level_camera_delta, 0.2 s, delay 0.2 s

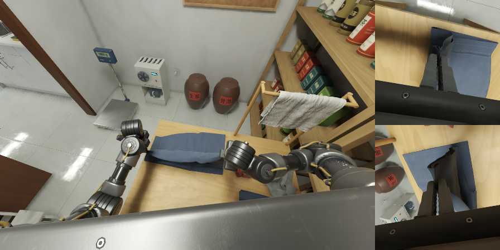R 182 595 252, 10 92 38, -21 39 -89, 6. L -234 691 328, 0 100 0, 23 0 97, 5. Base. Head -6 54. Camera 1629, 0 81 58, 100 0 0

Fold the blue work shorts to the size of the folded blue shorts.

R510529550489500504499 L505518524500500500499
